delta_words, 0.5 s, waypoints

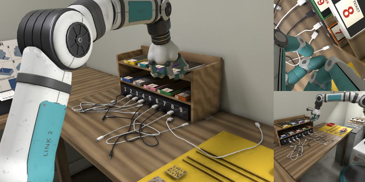R 86 288 886, 13 95 27, 69 11 -72, 30, tips 0 -28 133, -20 7 93, 16 23 133, 13 1 120, 10 -9 120. Base. Camera 459, -2 34 94, 100 7 0

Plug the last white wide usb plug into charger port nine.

R down 102 tipaway 7 tipright 2 open 4t500500500i500500501m500500500r498484481l507515482 B500500500
